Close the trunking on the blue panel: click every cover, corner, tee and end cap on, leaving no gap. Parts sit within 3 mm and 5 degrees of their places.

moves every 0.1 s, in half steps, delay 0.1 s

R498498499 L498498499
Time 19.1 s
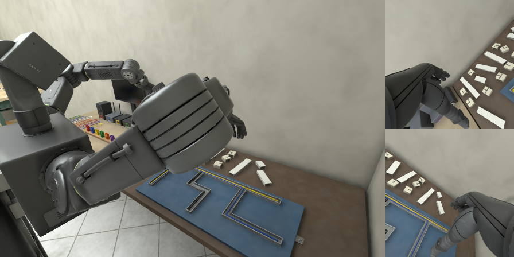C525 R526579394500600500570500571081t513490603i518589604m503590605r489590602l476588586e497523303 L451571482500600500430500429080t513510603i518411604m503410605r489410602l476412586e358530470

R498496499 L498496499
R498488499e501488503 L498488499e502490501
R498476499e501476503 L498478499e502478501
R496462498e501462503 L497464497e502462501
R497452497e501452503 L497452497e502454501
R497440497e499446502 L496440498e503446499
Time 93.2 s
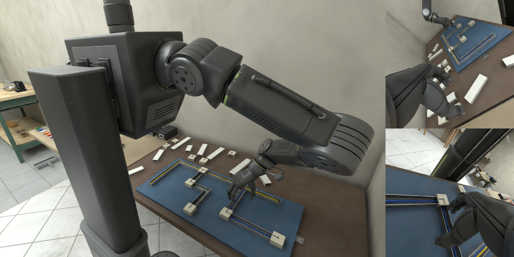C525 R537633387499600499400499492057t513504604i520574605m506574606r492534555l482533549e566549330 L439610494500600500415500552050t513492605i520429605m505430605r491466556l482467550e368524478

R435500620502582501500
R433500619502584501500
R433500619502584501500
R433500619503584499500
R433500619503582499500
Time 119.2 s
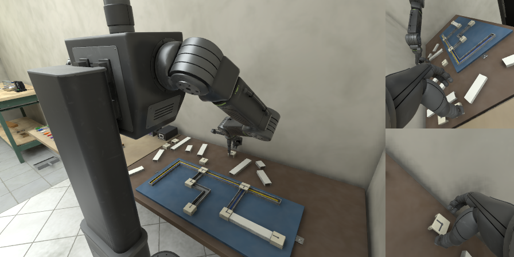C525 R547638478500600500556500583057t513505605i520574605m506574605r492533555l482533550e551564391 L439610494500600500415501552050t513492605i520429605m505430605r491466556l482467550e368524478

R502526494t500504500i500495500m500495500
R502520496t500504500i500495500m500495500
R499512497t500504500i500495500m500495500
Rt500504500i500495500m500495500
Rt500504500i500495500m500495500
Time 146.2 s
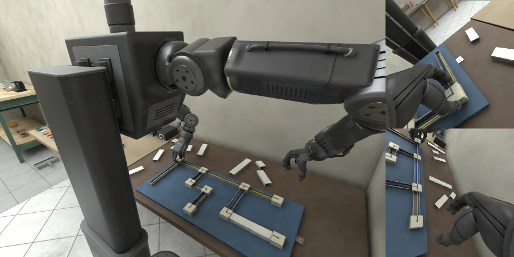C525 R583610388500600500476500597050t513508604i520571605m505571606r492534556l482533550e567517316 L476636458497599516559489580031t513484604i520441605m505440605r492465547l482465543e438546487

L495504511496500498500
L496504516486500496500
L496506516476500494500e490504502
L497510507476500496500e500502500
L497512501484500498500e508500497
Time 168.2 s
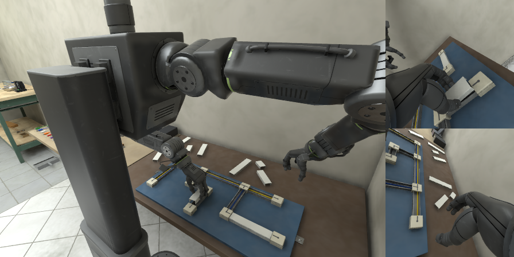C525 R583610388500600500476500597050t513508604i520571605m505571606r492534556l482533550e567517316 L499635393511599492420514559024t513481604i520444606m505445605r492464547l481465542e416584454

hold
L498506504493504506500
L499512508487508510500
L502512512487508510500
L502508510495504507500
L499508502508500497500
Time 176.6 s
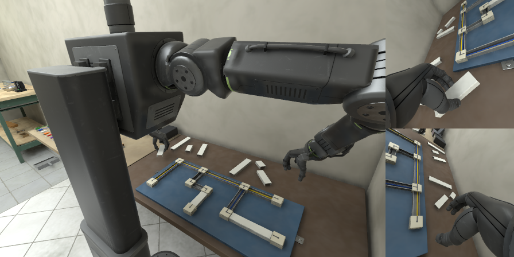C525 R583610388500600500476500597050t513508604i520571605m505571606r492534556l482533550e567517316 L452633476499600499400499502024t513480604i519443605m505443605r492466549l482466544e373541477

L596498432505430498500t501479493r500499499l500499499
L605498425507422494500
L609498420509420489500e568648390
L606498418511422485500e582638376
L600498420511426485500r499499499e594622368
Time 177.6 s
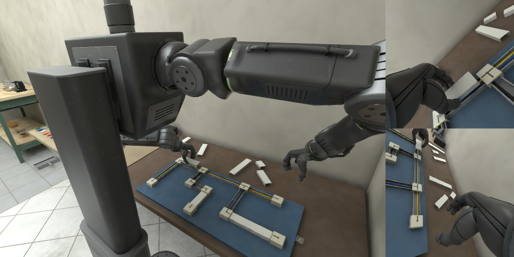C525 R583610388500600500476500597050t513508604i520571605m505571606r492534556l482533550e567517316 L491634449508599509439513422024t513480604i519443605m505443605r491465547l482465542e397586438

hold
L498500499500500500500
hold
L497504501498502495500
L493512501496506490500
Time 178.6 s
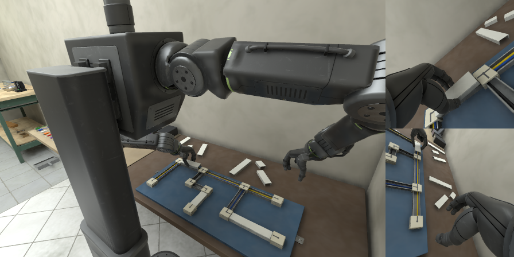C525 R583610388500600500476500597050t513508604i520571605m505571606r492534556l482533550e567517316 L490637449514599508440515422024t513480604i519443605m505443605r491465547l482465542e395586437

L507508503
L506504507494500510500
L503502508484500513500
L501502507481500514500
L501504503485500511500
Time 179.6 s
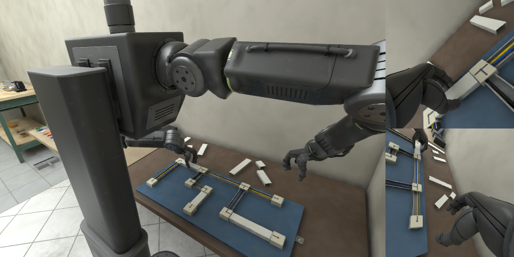C525 R583610388500600500476500597050t513508604i520571605m505571606r492534556l482533550e567517316 L491640450500600501438501421024t513480604i519444605m505444605r491464547l482465542e401587438

L498500499
L497506501t502469488i499514495m500515493
L497514501t503466487i499516495m500516493
L497518501t503465485i498517494m499517492
L498518499
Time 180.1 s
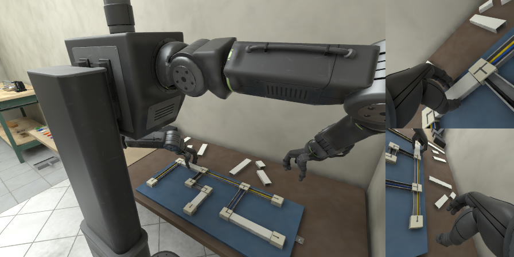C525 R583610388500600500476500597050t513508604i520571605m505571606r492534556l482533550e567517316 L491641450500600501439501421023t513480604i520445605m506445605r491464547l482465542e401587438

L498520499t503464485m498516493
L497522501t503465485
Lt505465485
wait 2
L497514501t502481495i500508498m500509497
L497510501t499500500i500501500m500501500e501498507
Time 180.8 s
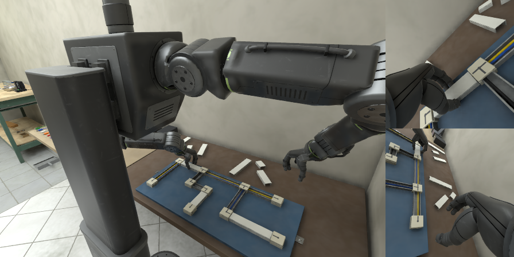C525 R582610387500600500476500597050t513508604i520571605m505571606r492534556l482533550e567517316 L492641449501600502438502421023t512480604i519445605m504445604r491464547l482465542e402588438

L497506501t500501500i500499500m500499500
L497502501t500501500i500498500m500498500
L496494500t500501500i500498500m500498500
L496488500t500502500i500497500m500497500
L496470500500500500500t500507500i500491501m500491501r500502502l500501503
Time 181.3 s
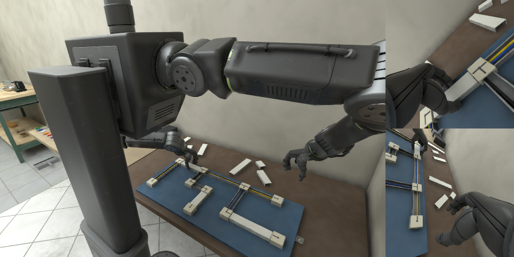C525 R583610388500600500476500597050t513508604i520571605m505571606r492534556l482533550e567517316 L492641450500600501438501421029t512484604i519442605m504443604r491464547l482465542e402587439

L498456506500504500500t501510500i500487501m501488501r500501503
L496456531500522500500t501508500i501490500r500502506l501502505
L494466562500544500500t501504500m501494500l500501502
L490482591499562502500r500500503
L490490606497572501500t500499500r500500502l500500501
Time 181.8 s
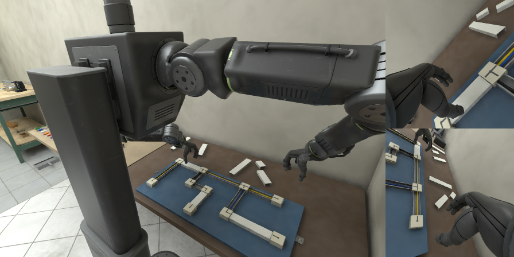C525 R583610388500600500476500597050t513508604i520571605m505571606r492534556l482533550e567517316 L491634456500600501427501431050t513493604i520430605m505430605r491466553l482467547e399585445

L488496612497574501500t500499500r500500502
L489498615498574499500
L487498614498574499500l500500501
L487498614496574498500r500500501l500500501
L488502612496570498500l500500501
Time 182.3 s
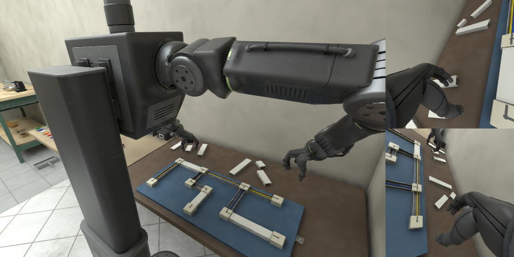C525 R583610388500600500476500597050t513508604i520571605m505571606r492534556l482533550e567517316 L489634481499600500401499485049t513492604i520430605m505430605r491466555l482467548e396564474

L490508608499564497500l501500501
L492518586501552498500l501500501
L494524556501542498500
L496520524499526497500l500500501
Le517504501
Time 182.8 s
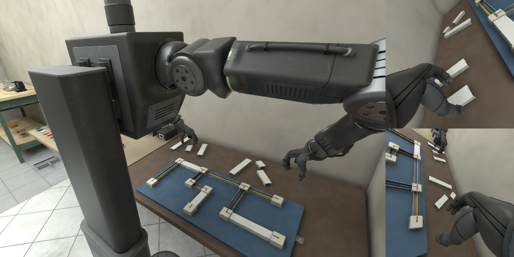C525 R583610388500600500476500597050t513508604i520571605m505571606r492534556l482533550e567517316 L487637497499600500402499521049t513492604i520430605m505430605r491466556l482467549e404557483

hold
hold
hold
L498514499502500501500t500497500i500503500m500503500
L499528497t500494500i500505500m500505500
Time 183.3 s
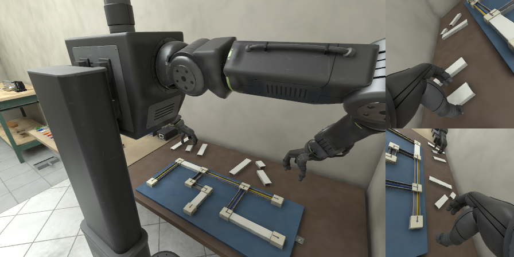C525 R583610388500600500476500597050t513508604i520571605m505571606r492534556l482533550e567517316 L487639497500600500403500524049t513492604i520430605m505430605r491466556l482467550e406557483

L499532497i500505500m500505500
L498526499t500495500i500505500m500505500
L496514498t500496500i500505500m500505500
Lt500496500m500505500
Lt500496500i500504500m500505500
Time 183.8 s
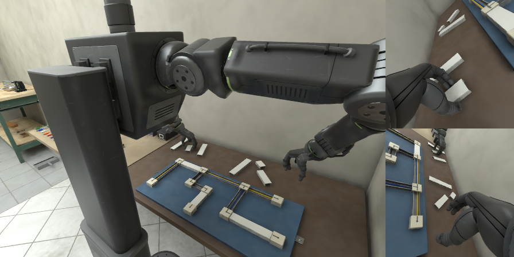C525 R583610388500600500476500597050t513508604i520571605m505571606r492534556l482533550e567517316 L487644497500600500403500524033t513484604i520438605m505438605r491466556l482467550e408560481

Lt500496500i500504500m500505500
Lt500496500i500504500m500505500
Lt500496500i500504500m500505500
Lt500501500i500504500m500500499
Lt500495499i500501500m500503499
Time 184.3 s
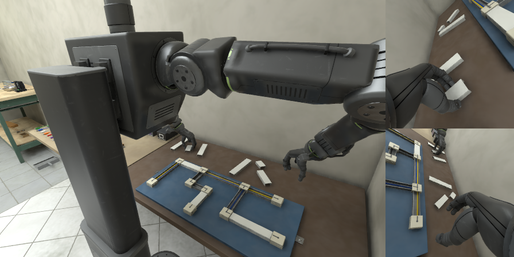C525 R583610388500600500476500597050t513508604i520571605m505571606r492534556l482533550e567517316 L487644497500600500403500524027t513482605i520442605m505443606r491466556l482467550e408560481

L498500499t501486497i499504499m500506498r500500498l500500498
L498498499t502477494i499507498m499510497l501500498
L498490499t502477493i499510497m499511496r500500497
L498480499t502477493i499511497m499512495l501499498
L498466499t501478493m500513495r500500498
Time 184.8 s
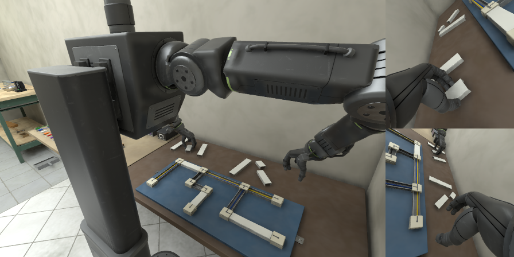C525 R583610388500600500476500597050t513508604i520571605m505571606r492534556l482533550e567517316 L487643497500600500403499524024t513479604i520443605m505443605r492466553l482467548e407559481

L498456495r500500498l500500498
L500452474501506498500r500500498l500500498
L505454446500510500500
L512466410500516500500r500500498l500500498
L514480382500520500500
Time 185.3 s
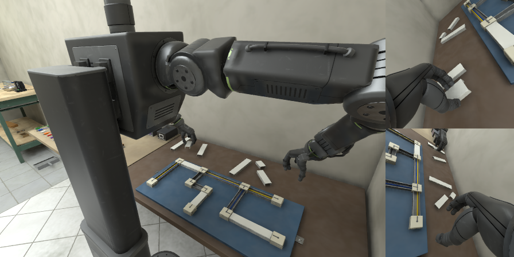C525 R583610388500600500476500597050t513508604i520571605m505571606r492534556l482533550e567517316 L488634490500600501404499529024t513480604i520443605m506443605r492466551l482466545e403555483

L517492364498522499500e508508497
L518498358498522499500r500499498l500499499
L518500358497522497500
L517500360494522493500
L515498361493522491500
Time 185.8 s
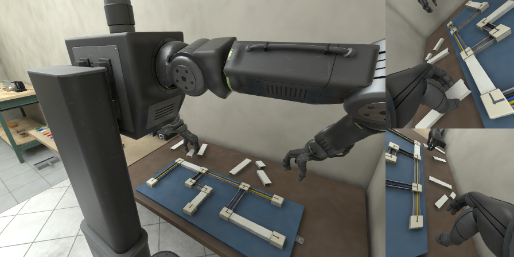C525 R583610388500600500476500597050t513508604i520571605m505571606r492534556l482533550e567517316 L492633464501600500409500542024t513480604i520443605m506443605r492465548l482466544e405557482

L515498361492522488500
L514500367492522488500r500499499l500499499
L514502378492520488500
L511506401494516489500
L508510423495512491500
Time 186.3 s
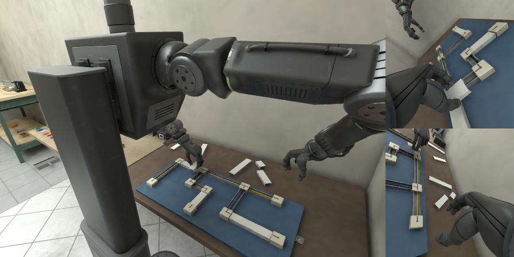C525 R583610388500600500476500597050t513508604i520571605m505571606r492534556l482533550e567517316 L496633436508600495417510555024t513480604i520443605m506443605r492465547l482465543e409566476

L503508456
L498506478497504497500
hold
L496500498
hold
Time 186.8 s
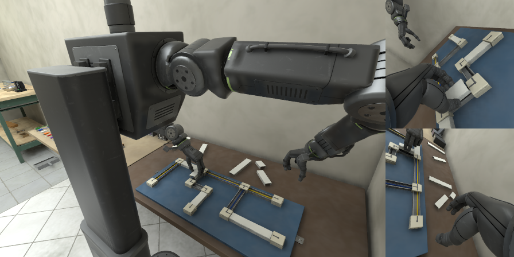C525 R583610388500600500476500597050t513508604i520571605m505571606r492534556l482533550e567517316 L498635428511599492420514559024t513480604i520443605m506443605r492464547l482464543e411569473

hold
hold
L500506504490502509500
L502510510482504518500
L505510513482502516500
L504506510492502510500
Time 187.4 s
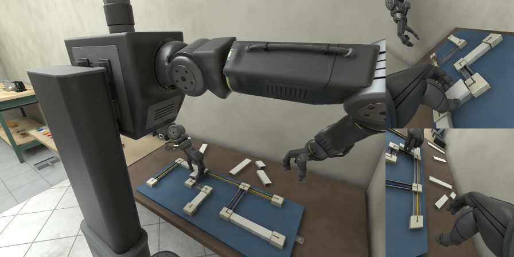C525 R583610388500600500476500597050t513508604i520571605m505571606r492534556l482533550e567517316 L498636429504599484420512559024t513480604i520443605m506443605r492464547l482464543e415567476

L499508502509500495500
L495510496519500486500
L497510492521500487500
L501506492513500495500
L506502492514500508500
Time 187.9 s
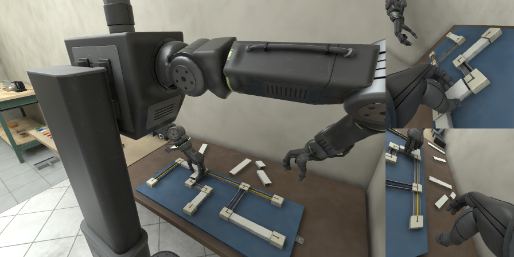C525 R583610388500600500476500597050t513508604i520571605m505571606r492534556l482533550e567517316 L498638429508599492421511560024t513480604i520443605m506444605r492464547l482464543e414569474

L505502493515500517500
L502504496515500517500
L499504497510500513500
L497504501
hold
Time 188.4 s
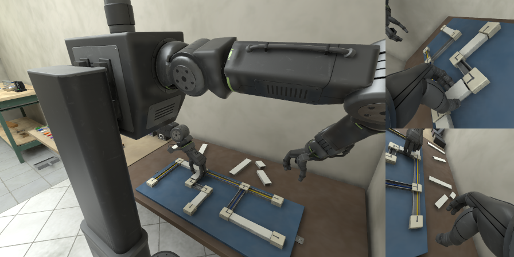C525 R583610388500600500476500597050t513508604i520571605m505571606r492534556l482533550e567517316 L499639428499600501420498561024t513480605i520443605m506444605r492464547l482464543e418571472

hold
hold
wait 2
L498508499t504468487i498515495m499516493
L498514499t504466485i498516494m499517492
L496520498t504465485i498518494m499519492r500499500
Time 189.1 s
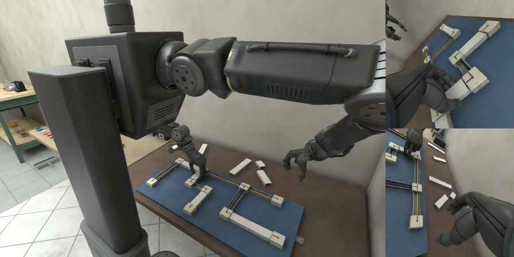C525 R583610388500600500476500597050t513508604i520571605m505571606r492534556l482533550e567517316 L499640428498600501420498561023t513480604i520443605m506444605r492464547l482464543e418571472

L498518499
L496518498t504465484
L496520498
Lt503464484
L496518500
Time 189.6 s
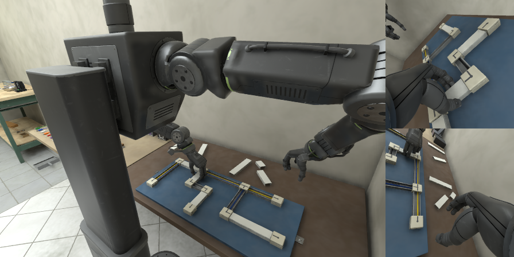C525 R583610388500600500476500597050t513508604i520571605m505571606r492534556l482533550e567517316 L499641428499600501420499560023t514481604i521446605m507446604r492464547l482464543e418572471

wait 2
L495512502t501480495i498508498m498508497
L495508502t500499500i500501500m500501500
L495504502t500501500i500499500m500499500
L495502502t500501500i500498500m501499500
L494496500t500501500i500498500m500498500
L494488500t500502500i500498500m500498500
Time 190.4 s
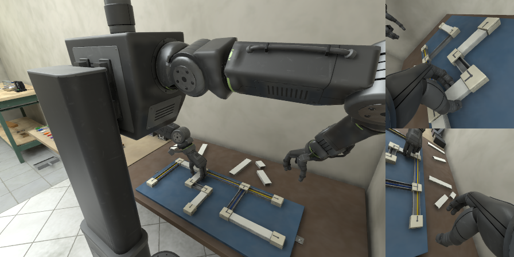C525 R583610388500600500476500597050t513508604i520571605m505571606r492534556l482533550e567517316 L499642428498600501420498561027t514483605i521443605m507444605r492464547l482464543e418572471

L496470498t499506500i500491500m500491500r500502502l500501503
L495454507t499510500i500485500m499484500r500501502
L488454540t499508500i499487500m499487500r500502505l500501503
L476466583t499504500i499494500m499494500r500500504l501501504e471448549
L466482618m499500500r500501503l500501503e462438554
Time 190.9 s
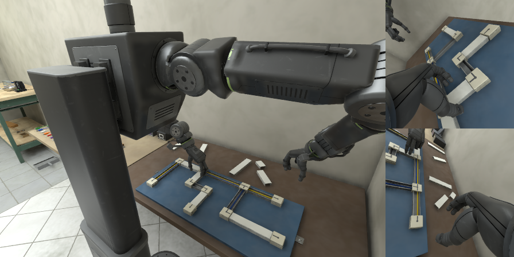C525 R583610388500600500476500597050t513508604i520571605m505571606r492534556l482533550e567517316 L497634434498600501420498561051t513492605i521428605m506428605r492466551l482466546e415567476

L461492635498498499500r500500502e460436550
L461496642r500500502l500500501
L460498644r500500503l501501502
L460500644501498498500
L460500644
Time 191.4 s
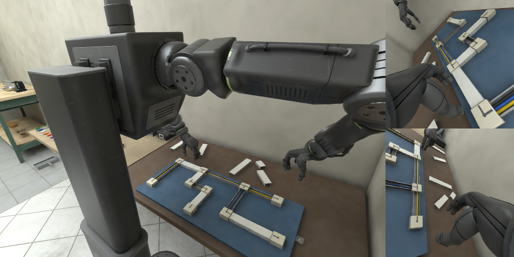C525 R583610388500600500476500597050t513508604i520571605m505571606r492534556l482533550e567517316 L490633460499600500420499560051t512492605i520429605m505429605r492466555l482467549e408557483

L460500644
L458498643
L458498643
L459500641500498500500
L461502635
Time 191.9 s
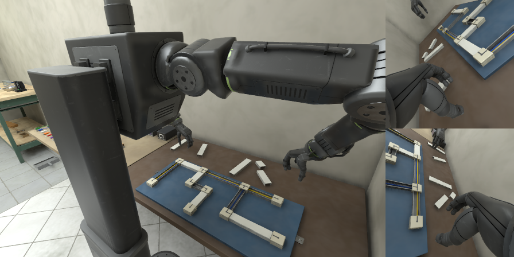C525 R583610388500600500476500597050t513508604i520571605m505571606r492534556l482533550e567517316 L480633494500600500419500559051t512492605i520429605m505429605r492466556l482467550e404553485

L466508622501498498500
L473520595
L481530566
L488526534
L495516513
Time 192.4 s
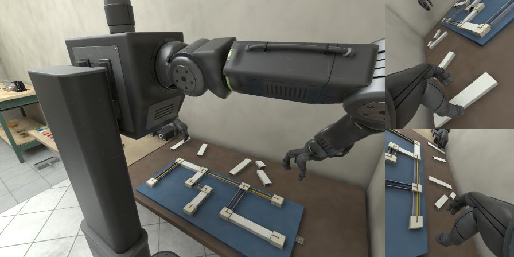C525 R583610388500600500476500597050t513508604i520571605m505571606r492534556l482533550e567517316 L475637513501600499419501558051t512492605i520429605m505429605r492466556l482467550e411555485

hold
hold
hold
L499514497t500498500i500503500m500503500
L499530497499500502500t500496500i500505500m500505500
L497534497i500505500
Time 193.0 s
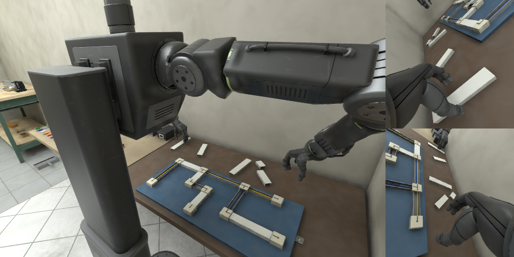C525 R583610388500600500476500597050t513508604i520571605m505571606r492534556l482533550e567517316 L475638514500600500419500559050t512492605i520429605m505430605r492466556l482467550e414557484

L497528497t500496500i500505500m500505500
L496516498t500496500i500505500m500505500
Lt500496500i500505500m500505500
Lt500496500i500505500m500505500
Lt500495500i500505500m500505500
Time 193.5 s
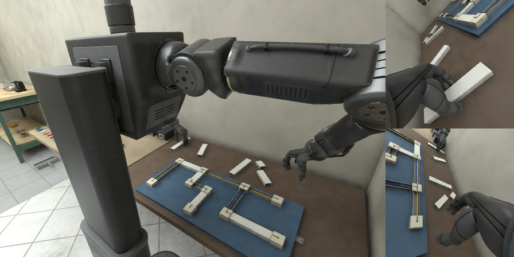C525 R583610388500600500476500597050t513508604i520571605m505571606r492534556l482533550e567517316 L475644514500600500419500559036t513486605i520437605m505438605r492466556l482467550e419560482

Lt500495500i500505500m500505500
Lt500495500i500505500m500505500
Lt500498500i500505500m500505500
Lt500496499i499501500m500501500
Lt501486497i499504499m500504498r500500498l500499499
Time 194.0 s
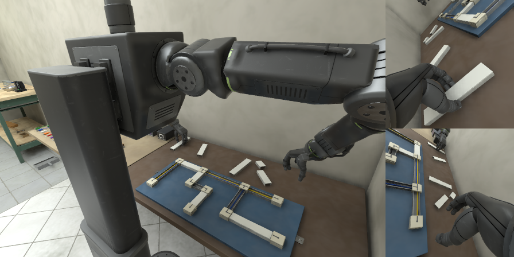C525 R583610388500600500476500597050t513508604i520571605m505571606r492534556l482533550e567517316 L475644514500600500419500559026t513483605i520444606m505444606r492466556l482467550e419560482

Lt502477493i499508497m499508496l500500498
Lt502476493i499511497m499510496r500500497e508488508
Lt502477493i499512497m499512496l501500498
L498498499i498512496r500500498l501500498e512478514
L498496499r500500498e510480513
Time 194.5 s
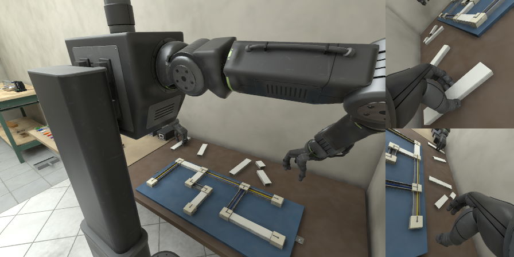C525 R583610388500600500476500597050t513508604i520571605m505571606r492534556l482533550e567517316 L475644514500600500419500559024t513480604i520444605m505444605r492466552l483467547e420558483

L498490499r500500498l500500498
L496480498
L498466499i499511497r499500498l500500498
L500456496500498500500
L513450475500486500500r500500498l500499498
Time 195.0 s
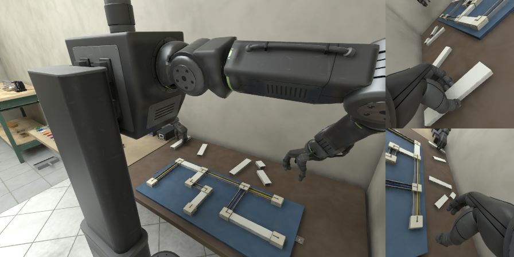C525 R583610388500600500476500597050t513508604i520571605m505571606r492534556l482533550e567517316 L475640514499600500419499558024t513480605i520444605m505444605r492466550l482467545e416553486

L529452447500470500500
L548466412500452500500
L561480389501444498500t501477493r500499499l500499499e472460516
L558490392499450497500
L548494412499460497500
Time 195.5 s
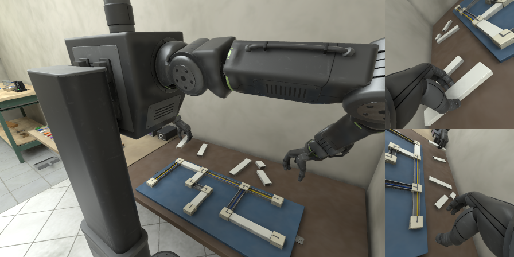C525 R583610388500600500476500597050t513508604i520571605m505571606r492534556l482533550e567517316 L485633497498600501405498531024t512480605i520444605m505444605r492465548l482466543e408544490

L537496433499468497500
L532498440498472499500m500511495r499499499e537478511
L532498433496472498500
L543500412496462498500
L555500395500450500500
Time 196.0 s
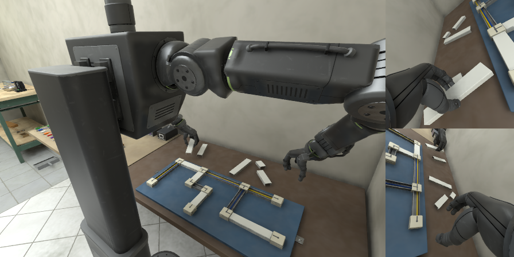C525 R583610388500600500476500597050t513508604i520571605m505571606r492534556l482533550e567517316 L493633482498600499400499510024t512480605i520444605m505444605r491464547l482465543e411544490

L567498385500438500500
L573496381499432502500e536622420
L578496374497430503500e564610414
L579498368496432505500e589598407
L578498366495432507500e604588396
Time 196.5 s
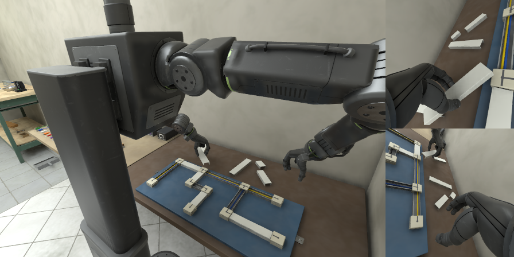C525 R583610388500600500476500597050t513508604i520571605m505571606r492534556l482533550e567517316 L509633456497600496407496464024t512480605i520444605m505444605r491464547l482465543e418569474

L575498367494434508500e612574386
L561498389496446509500
L546498415497460507500
L533500436498470506500e575500460
L534496434495476502500e615442520
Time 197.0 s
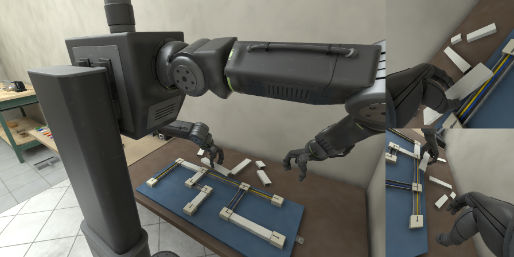C525 R583610388500600500476500597050t513508604i520571605m505571606r492534556l482533550e567517316 L521633436494599491426490434024t512480605i520444605m505444605r491464547l482465543e435580457

L529502447498476504500e650392551
L525510456500474506500e643398527
L519516471501474509500e605430492
L511510479500482506500e560466480
L503502488
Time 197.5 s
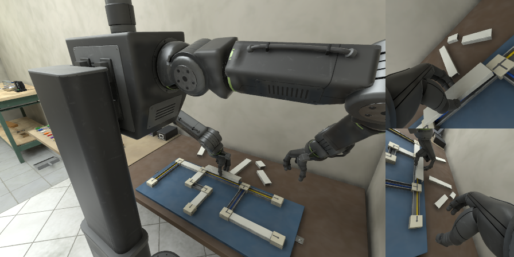C525 R583610388500600500476500597050t513508604i520571605m505571606r492534556l482533550e567517316 L528635424493599489440487421024t512480605i520444605m505444605r491464547l482465543e462564458

hold
hold
hold
L498504499495500496500
L496508500492498494500e480516502
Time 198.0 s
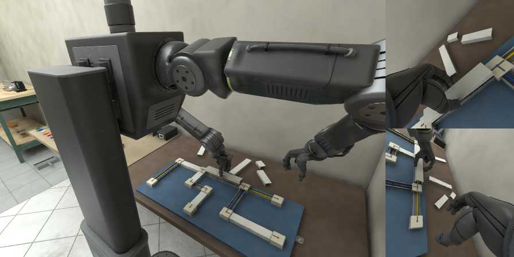C525 R583610388500600500476500597050t513508604i520571605m505571606r492534556l482533550e567517316 L528635424493599488441486420024t512480605i520444605m505444605r491464547l482465543e463563458

L492508503492498494500e473522502
L491506505e477522499
L495508502503500503500e493516486
L498514499507500509500e506514474
L499512493508500508500e513506475
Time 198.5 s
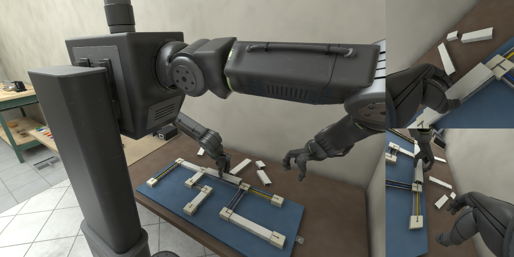C525 R583610388500600500476500597050t513508604i520571605m505571606r492534556l482533550e567517316 L527637425493599486442484420024t512480605i520444605m505444605r491464547l482465543e459567457

L496506490508500501500e516496487
L492500488514500493500e531474498
L490500492519500486500e550454499
L493502495519500486500e547458496
L496504498513500490500
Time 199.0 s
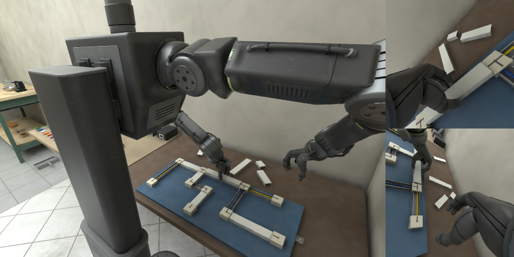C525 R583610388500600500476500597050t513508604i520571605m505571606r492534556l482533550e567517316 L527639423497600496441495419024t512480604i520444605m505443605r491464547l482465543e466562456

L497504501
hold
hold
hold
hold
